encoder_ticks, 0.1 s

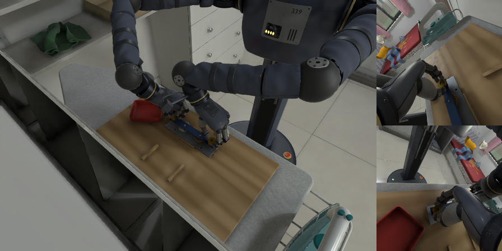R joints 92 53 -106 95 128 -77 -96, 444 -219 935, 0 0 -100, -62 78 0, 19, tips 15 30 124, 24 63 125, 6 64 125, -10 43 56, -22 42 51. L joints 88 -11 -101 72 82 -115 165, 472 -57 935, 0 0 -100, -13 -99 0, 18, tips 16 -30 124, 24 -64 125, 6 -63 125, -10 -42 56, -22 -41 51. Torso joints 703. Base. Camera 859 129 1536, -52 -36 -78, -52 85 -5
3100,2649,838,3128,3509,1176,954,19,15,30,124,24,63,125,6,64,125,-10,43,56,-22,42,51,3050,1919,893,2871,2984,742,3924,18,16,-30,124,24,-64,125,6,-63,125,-10,-42,56,-22,-41,51,703,0,0,2048

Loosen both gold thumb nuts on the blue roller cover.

3105,2713,832,3190,3492,1295,1114,22,15,28,124,24,66,125,6,66,125,-11,42,56,-22,42,51,3049,1953,896,2974,2887,768,3796,22,16,-28,124,24,-66,125,6,-66,125,-10,-42,57,-21,-41,51,704,0,0,2048
